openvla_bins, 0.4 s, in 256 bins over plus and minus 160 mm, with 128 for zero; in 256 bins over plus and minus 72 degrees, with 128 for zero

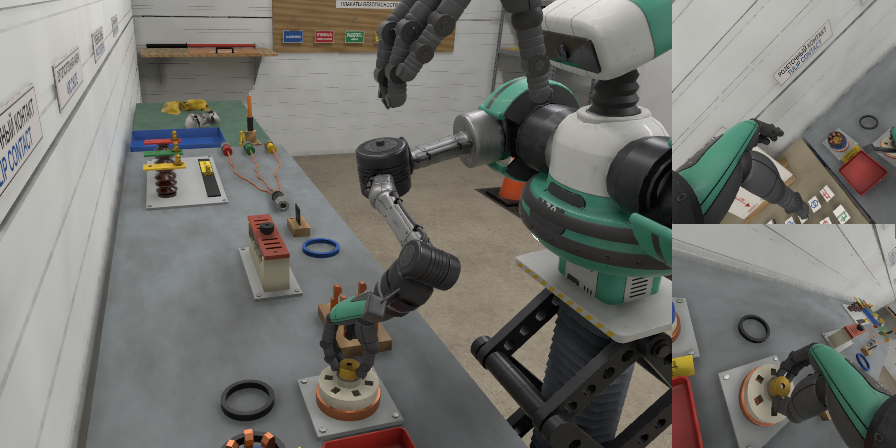R 20 213 843, -3 93 37, -81 -24 53, 25, tips 13 27 124, 23 67 125, 5 66 125, -10 42 56, -22 41 51. L 99 -104 423, -2 92 39, 99 -3 12, 96, tips 15 12 123, 21 -106 124, 4 -106 125, -13 -107 122, -28 -104 102. Base. Camera 591, 2 -92 -39

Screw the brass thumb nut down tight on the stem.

127 128 127 129 78 107 83 128 123 128 128 132 128 128 132 128 128 128 128 128 128 128 128 128 128 128 128 128 255 128 128 128 128 128 128 128 128 128 128 128 128 128 128 128 128 128 128
